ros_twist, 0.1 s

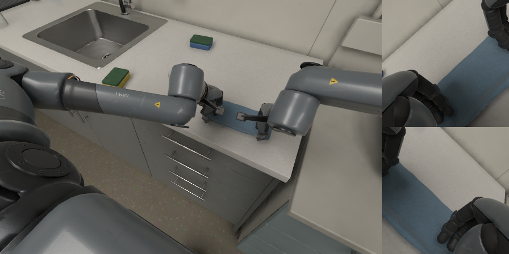R 526 35 16, 1 0 -100, 98 20 1, 25, tips 17 26 123, 25 67 125, 6 67 124, -13 40 67. L 510 196 17, 1 0 -100, -100 5 -1, 25, tips 17 -26 124, 25 -67 125, 6 -67 124, -13 -40 67. Camera 113 37 490, 54 31 -79, 50 -87 0

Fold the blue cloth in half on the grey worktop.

right_twist: {linear: {x: 0.000, y: 0.001, z: 0.005}, angular: {x: 0.00, y: 0.00, z: 0.00}}
right_gripper: {position: 0.016}
right_thumb: {thumb_x: 0.000, thumb_y: 0.000, thumb_z: 0.000}
right_index: {index_x: 0.000, index_y: 0.000, index_z: 0.000}
right_middle: {middle_x: 0.000, middle_y: -0.010, middle_z: -0.001}
right_ring: {ring_x: 0.000, ring_y: 0.000, ring_z: 0.000}
left_twist: {linear: {x: 0.002, y: 0.002, z: 0.006}, angular: {x: 0.00, y: 0.00, z: 0.00}}
left_gripper: {position: 0.014}
left_thumb: {thumb_x: 0.000, thumb_y: 0.000, thumb_z: 0.000}
left_index: {index_x: -0.001, index_y: 0.015, index_z: 0.000}
left_middle: {middle_x: 0.000, middle_y: 0.013, middle_z: 0.000}
left_ring: {ring_x: 0.000, ring_y: 0.000, ring_z: 0.000}
